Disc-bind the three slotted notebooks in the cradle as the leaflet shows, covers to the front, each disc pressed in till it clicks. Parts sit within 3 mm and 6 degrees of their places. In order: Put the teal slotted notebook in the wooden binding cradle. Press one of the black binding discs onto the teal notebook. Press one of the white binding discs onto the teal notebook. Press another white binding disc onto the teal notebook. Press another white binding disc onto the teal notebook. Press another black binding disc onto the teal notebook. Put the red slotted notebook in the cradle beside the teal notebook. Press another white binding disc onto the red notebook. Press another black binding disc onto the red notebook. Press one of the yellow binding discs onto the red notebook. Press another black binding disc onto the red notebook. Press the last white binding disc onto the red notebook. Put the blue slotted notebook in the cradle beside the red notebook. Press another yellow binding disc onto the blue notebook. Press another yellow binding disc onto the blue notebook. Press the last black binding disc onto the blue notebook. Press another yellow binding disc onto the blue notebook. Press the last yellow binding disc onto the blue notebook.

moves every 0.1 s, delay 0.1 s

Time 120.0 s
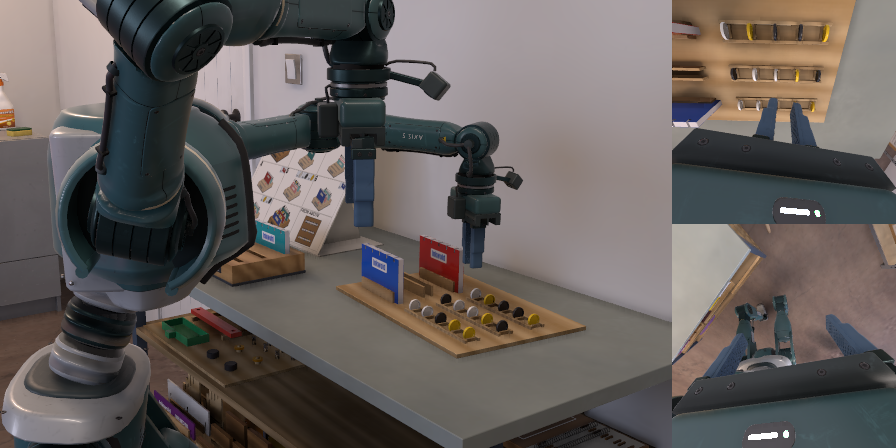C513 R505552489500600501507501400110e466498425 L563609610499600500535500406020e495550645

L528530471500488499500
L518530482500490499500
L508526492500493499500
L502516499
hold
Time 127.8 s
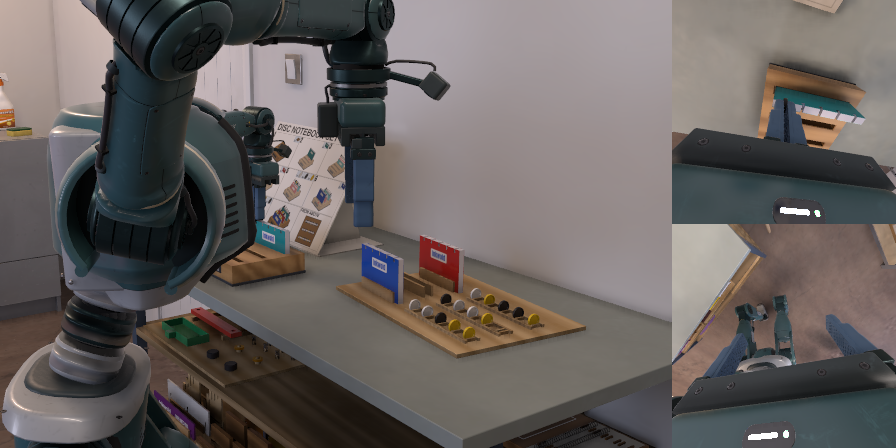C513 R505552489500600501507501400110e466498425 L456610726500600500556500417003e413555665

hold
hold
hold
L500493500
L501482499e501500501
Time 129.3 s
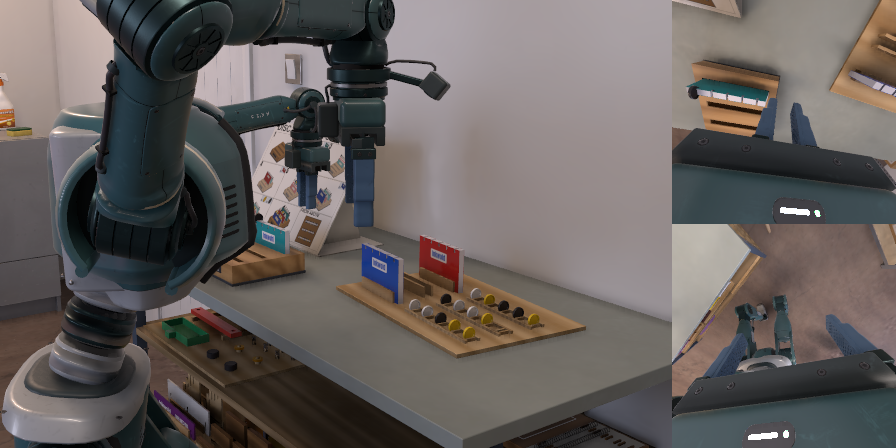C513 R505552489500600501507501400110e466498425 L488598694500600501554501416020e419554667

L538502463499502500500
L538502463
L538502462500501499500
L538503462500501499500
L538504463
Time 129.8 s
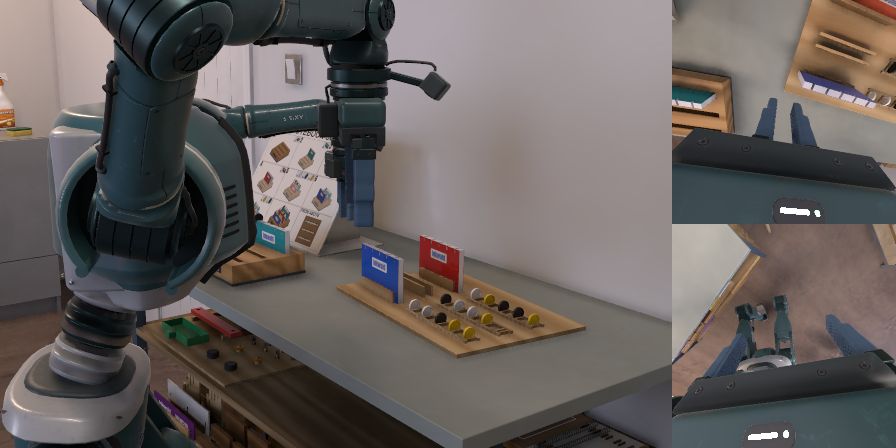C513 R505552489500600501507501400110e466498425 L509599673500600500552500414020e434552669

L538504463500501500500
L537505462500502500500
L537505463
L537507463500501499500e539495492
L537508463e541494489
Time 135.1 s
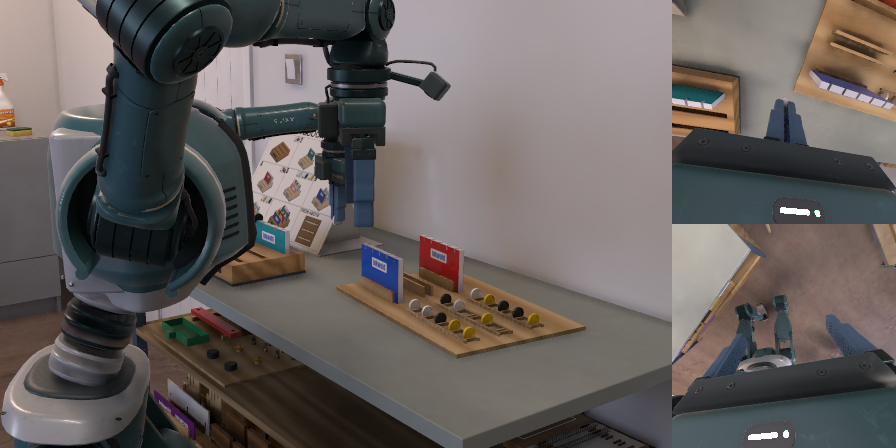C513 R505552489500600501507501400110e465499425 L493600688500600499553499415003e423553668

L461500537501498501500e477505494
L461501537e481507494
L462502537500499500500
L462503538500499500500
L462504537
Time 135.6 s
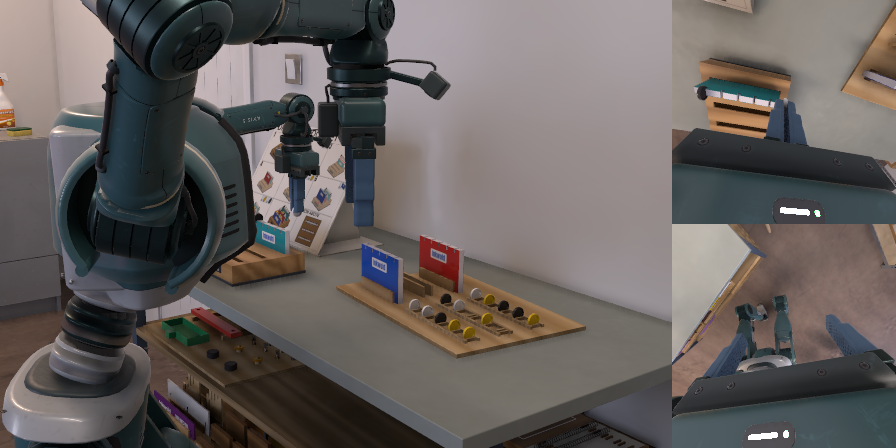C513 R505552489500600501507501400110e466498425 L474601707500600500555500416003e412555665

L463505536500499500500
L469508530
L479512520501499500500
L489511511501499501500
L496505504
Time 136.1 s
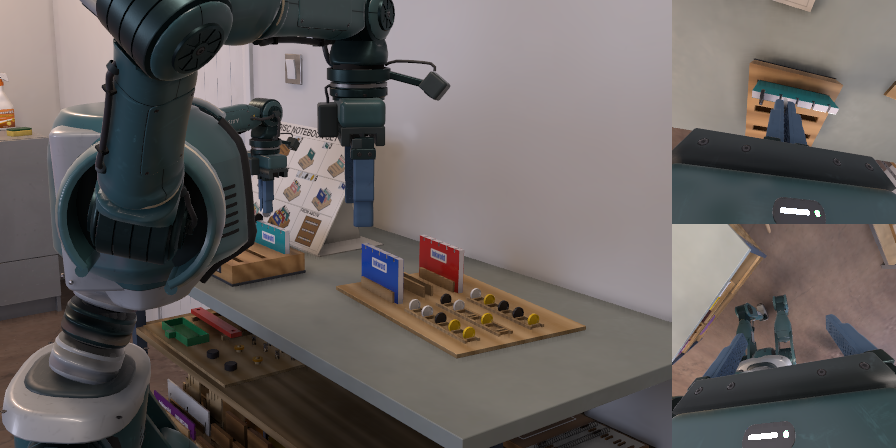C513 R505552489500600501507501400110e466498425 L460606721500600500556500417003e411555664

hold
L500500500
hold
L500501499
L500503499
L500506499
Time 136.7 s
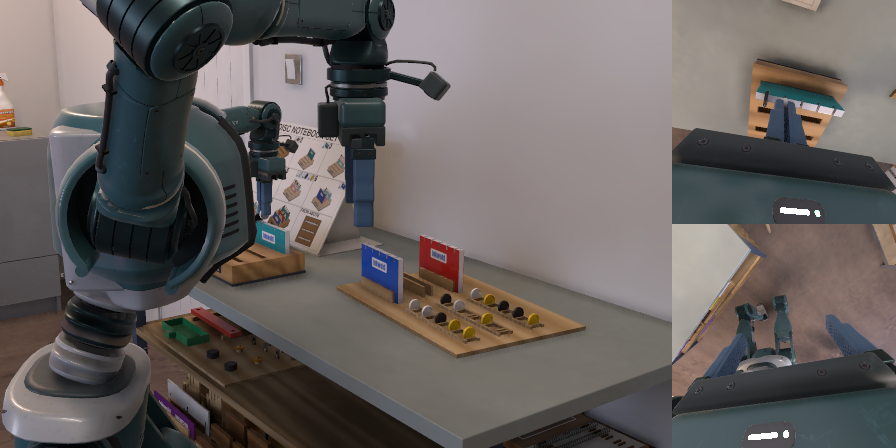C513 R505552489500600501507501400110e466498425 L460606721500600500556500417003e410555664

L500508500e499504499
L500511500e499504499
L500513500e499502499
L500510500e500501500
L500508500e500501500
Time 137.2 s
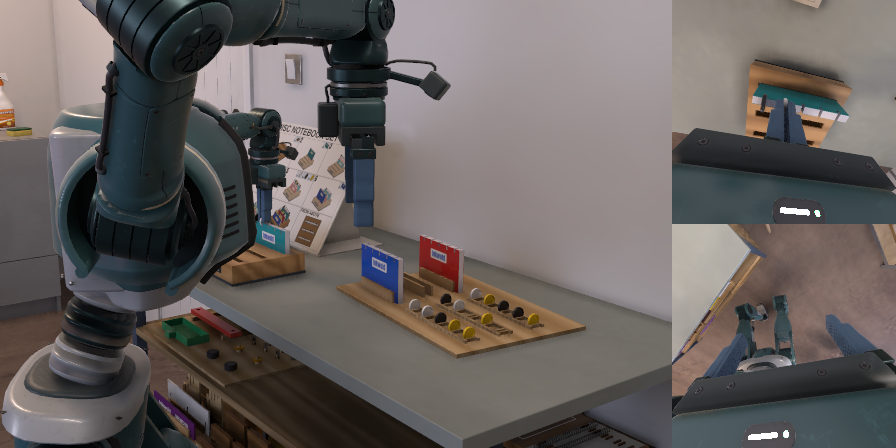C513 R505552488500600501507501400110e466498425 L459610720500600501556500417003e410556664

L500504500e500502500
L500497500
L500494500
L500494500
hold
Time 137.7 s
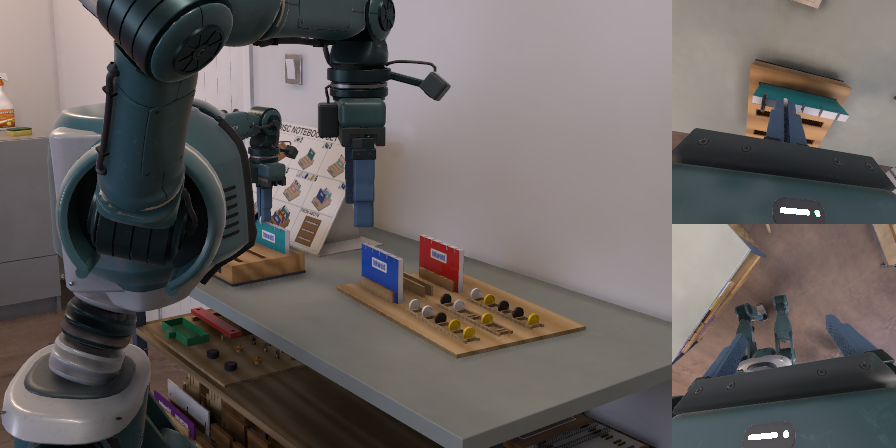C513 R505552489500600501507501400110e465498425 L459609721499600500556500417003e410556664

hold
hold
L501503500
L501507500
L500505500
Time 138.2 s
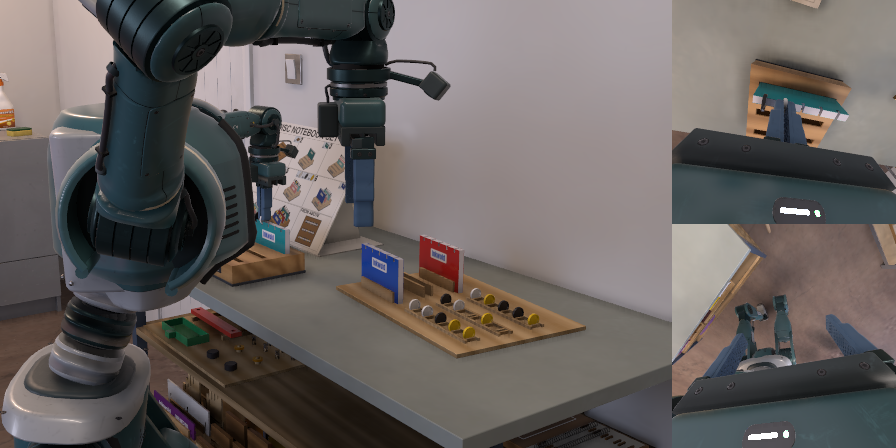C513 R505552489500600501507501400110e465498425 L460610721499600500556500417003e411556664

hold
hold
L500502500500500500517
hold
hold
hold
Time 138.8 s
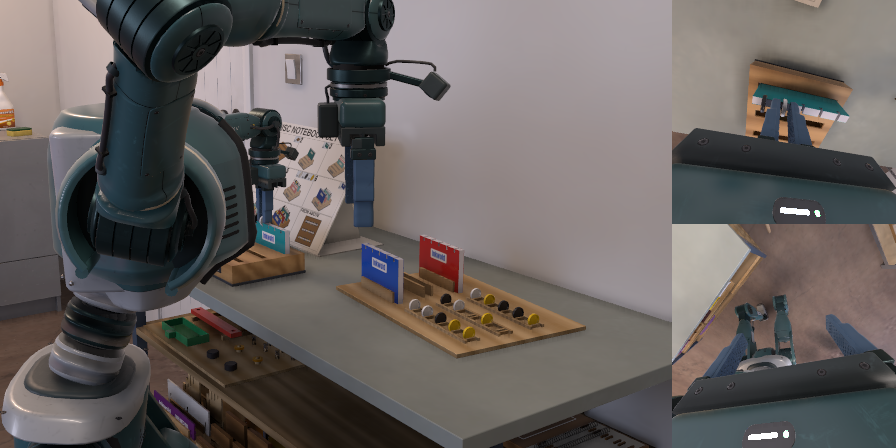C513 R505552489500600501507501400110e465498425 L460610721499600500556500417020e410556664

L501494499
L502484499
L510478493
L524477484500501500500
L534481477
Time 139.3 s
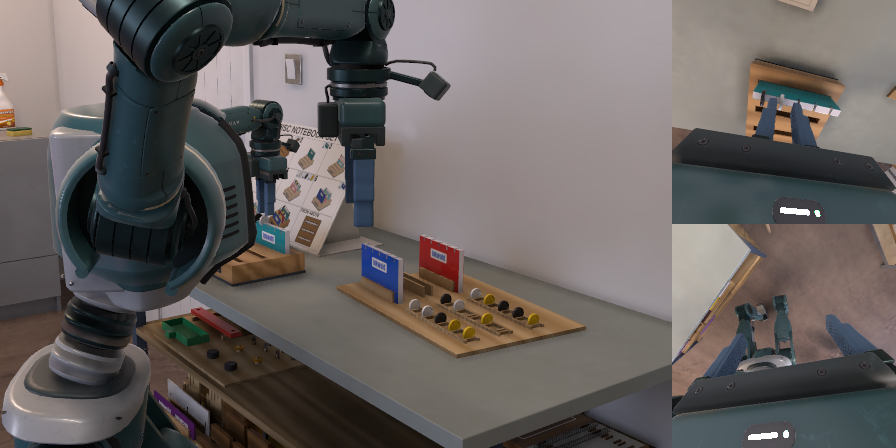C513 R505552489500600501507501400110e465498425 L463603718500600500556500417020e412555665

L540488473500501500500e515499505
L543493472e518501505
L544496472500502499500
L543498471
L543499471
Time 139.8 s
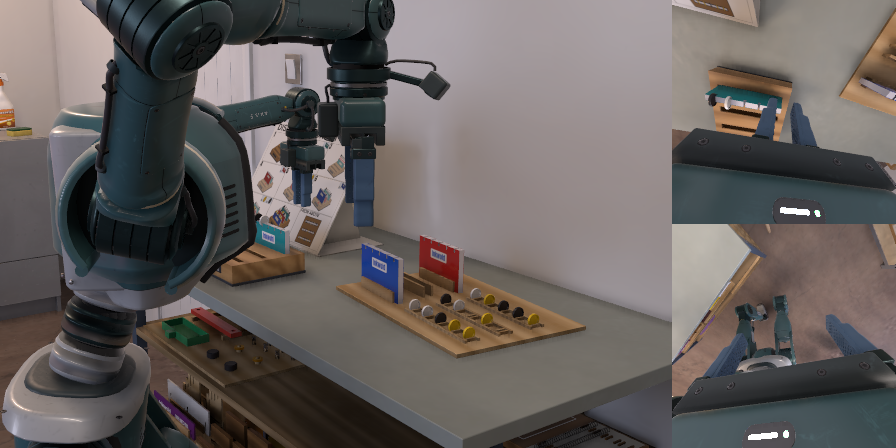C513 R505552489500600501507501400110e466498425 L486598703500600500554500416020e422553668

L543499471499501500500
L543500471
L543500471500501500500
L544500471500502500500
L544500471
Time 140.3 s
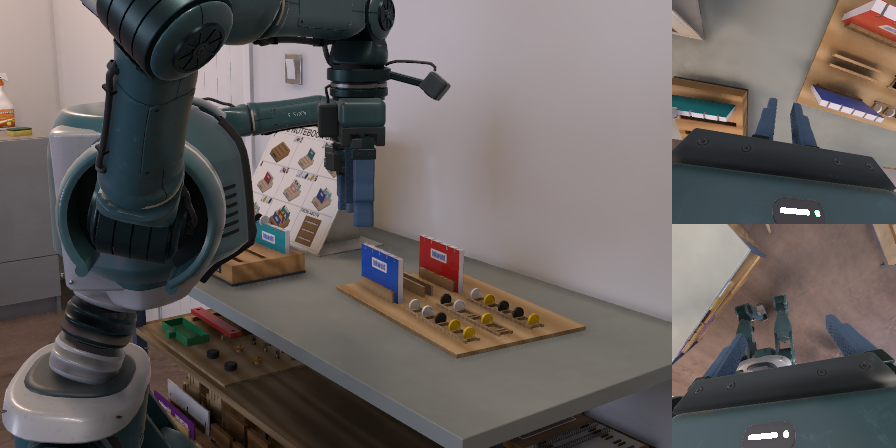C513 R505552489500600501507501400110e466498425 L509597687499600500552500415020e439551669

L543500471500501499500
L543500471
L543499471500501500500
L543500471e540494489
L543502471501501499500e539495487
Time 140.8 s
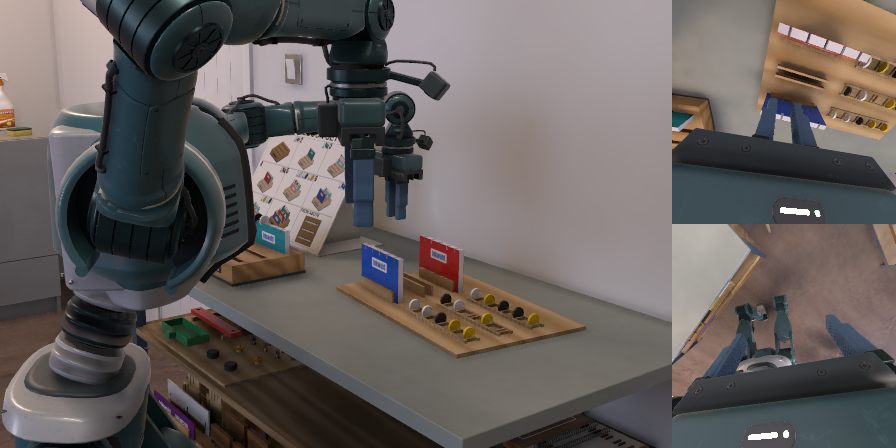C513 R505552489500600501507501400110e466498425 L533597670499600499550500414020e462549666

L543506471501502499500e539498484
L542511472e540501481
L539517473500501500500e537502479
L537524475500501499500
L531532479500501499500
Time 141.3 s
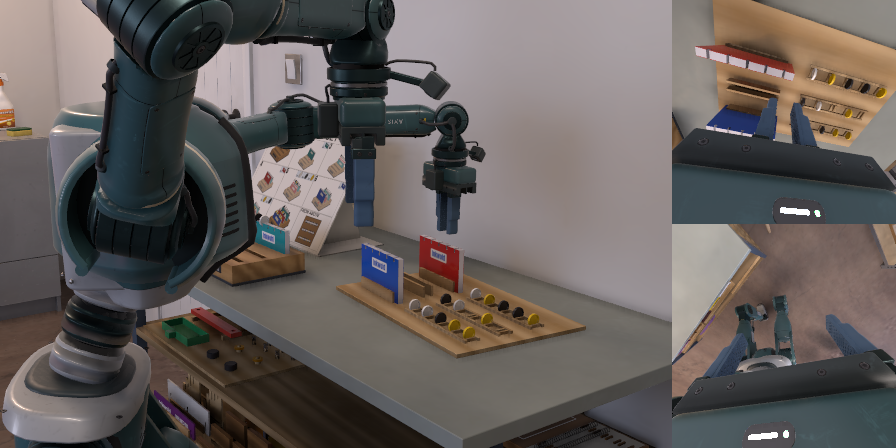C513 R505553489500600501507501400110e466498425 L558605653500600500548500412020e483550655

L523540485500502500500
L514540491
L506533496
L501521499
L500509500
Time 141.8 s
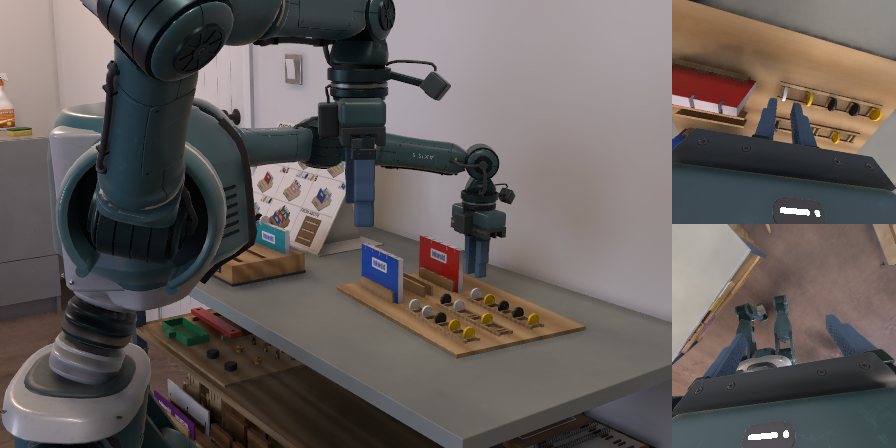C513 R505552489500600501507501400110e466498425 L565623648499600500547500412020e492557648

hold
L500500501
hold
L500503501
L501509501
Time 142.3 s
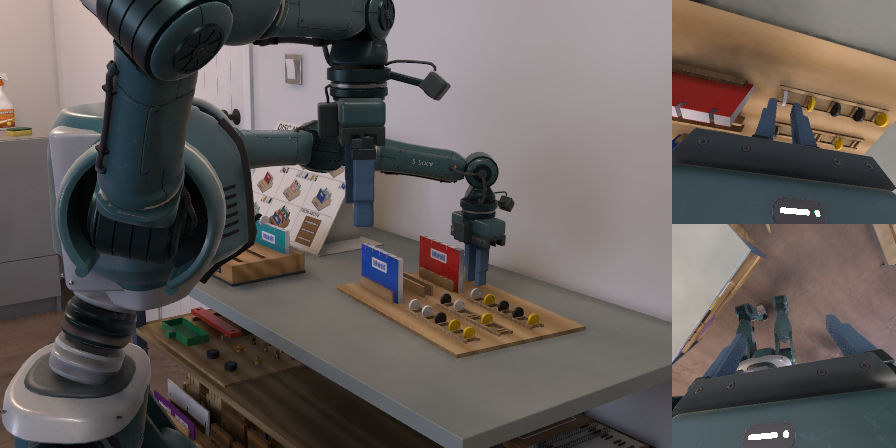C513 R505552489500600501507501400110e466498425 L566625649500600500547500412020e492558648

L502512501
L501512500
L500509499
L500504500
hold
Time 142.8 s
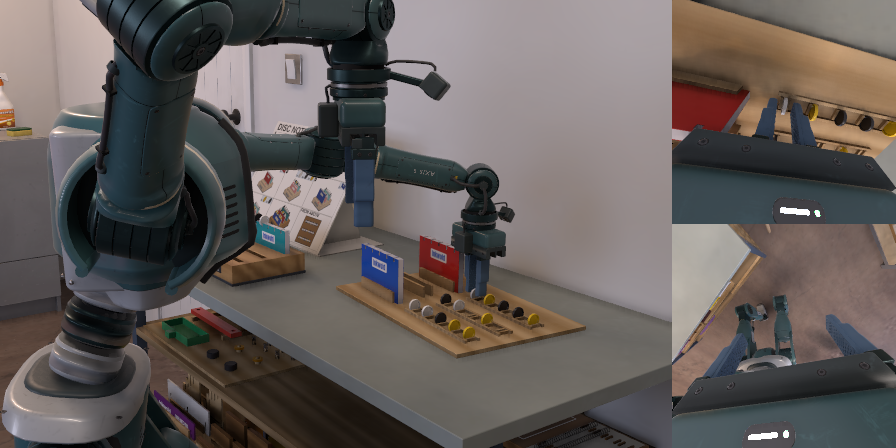C513 R505552489500600501507501400110e466498425 L566630649500600500547500412020e492560647

hold
L500500500500501500480
hold
hold
hold
hold
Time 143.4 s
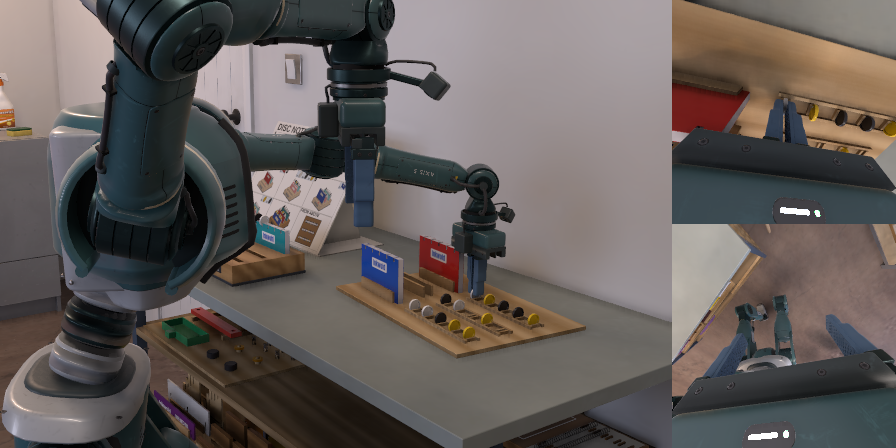C513 R505552489500600501507501400110e466498425 L566630649500600500546500411004e493560647

hold
L500498500
L500487500
L498474501500499500500
L493463504
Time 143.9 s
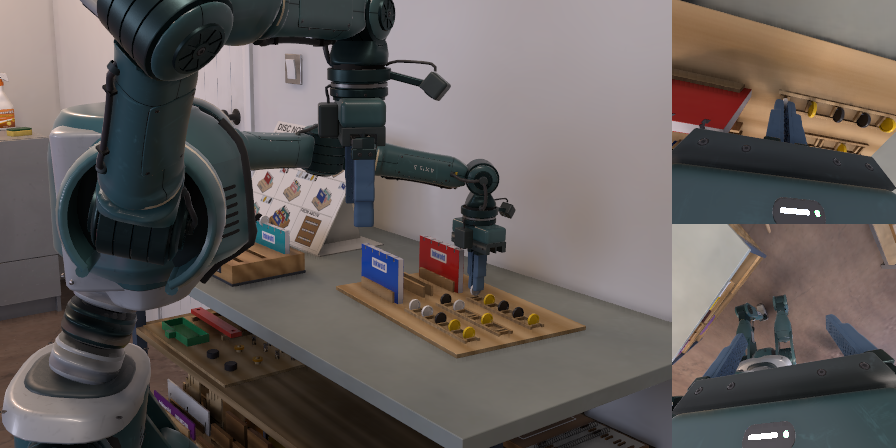C513 R505552489500600501507501400110e466498425 L566624649500600500547500412003e491558648

L487456509500498500500
L477458515
L469465520
L463474524500499500500
L459482526499498501500
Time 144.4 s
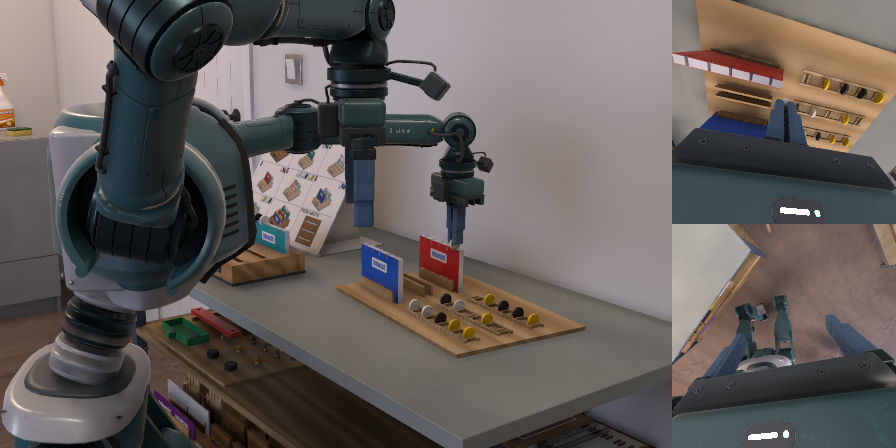C513 R505552489500600501507501400110e466498425 L552603658501600501549500413003e476550660

L456490528499498501500
L455495528
L455499528500499501500
L456500528
L455500529500499500500
